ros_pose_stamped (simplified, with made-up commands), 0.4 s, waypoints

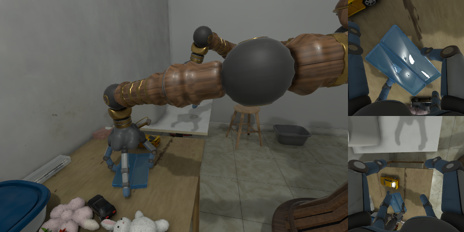R 735 -186 220, 29 -10 -95, -64 72 -27, 139, tips 0 -80 179, 79 0 179, 0 79 179, -80 0 179. L 887 141 26, -2 -8 -100, -95 -32 5, 111, tips 0 65 178, 139 0 163, 0 -65 179, -139 0 163. Camera 579 644 433, 24 -91 -35, -97 -24 -4
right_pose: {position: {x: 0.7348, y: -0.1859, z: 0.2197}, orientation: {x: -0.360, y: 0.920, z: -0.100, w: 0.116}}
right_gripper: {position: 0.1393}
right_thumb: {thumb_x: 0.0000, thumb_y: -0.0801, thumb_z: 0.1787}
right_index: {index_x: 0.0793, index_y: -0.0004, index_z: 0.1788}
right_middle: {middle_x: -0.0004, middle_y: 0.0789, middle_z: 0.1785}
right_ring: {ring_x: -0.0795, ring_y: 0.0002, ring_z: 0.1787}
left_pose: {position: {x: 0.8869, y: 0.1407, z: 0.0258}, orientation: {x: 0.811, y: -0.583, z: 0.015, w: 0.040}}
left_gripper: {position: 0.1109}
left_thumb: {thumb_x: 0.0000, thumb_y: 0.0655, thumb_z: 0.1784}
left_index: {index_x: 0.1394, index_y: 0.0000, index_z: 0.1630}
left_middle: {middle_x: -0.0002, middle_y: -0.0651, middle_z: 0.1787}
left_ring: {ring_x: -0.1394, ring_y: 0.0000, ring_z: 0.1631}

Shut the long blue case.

right_pose: {position: {x: 0.7347, y: -0.1860, z: 0.2197}, orientation: {x: -0.361, y: 0.920, z: -0.100, w: 0.116}}
right_gripper: {position: 0.1399}
right_thumb: {thumb_x: 0.0000, thumb_y: -0.0798, thumb_z: 0.1787}
right_index: {index_x: 0.0798, index_y: -0.0008, index_z: 0.1781}
right_middle: {middle_x: -0.0010, middle_y: 0.0786, middle_z: 0.1782}
right_ring: {ring_x: -0.0796, ring_y: 0.0001, ring_z: 0.1786}
left_pose: {position: {x: 0.8874, y: 0.1411, z: 0.0279}, orientation: {x: 0.811, y: -0.584, z: 0.026, w: 0.022}}
left_gripper: {position: 0.0953}
left_thumb: {thumb_x: 0.0000, thumb_y: 0.0605, thumb_z: 0.1779}
left_index: {index_x: 0.1355, index_y: 0.0000, index_z: 0.1670}
left_middle: {middle_x: -0.0002, middle_y: -0.0582, middle_z: 0.1781}
left_ring: {ring_x: -0.1354, ring_y: 0.0000, ring_z: 0.1670}
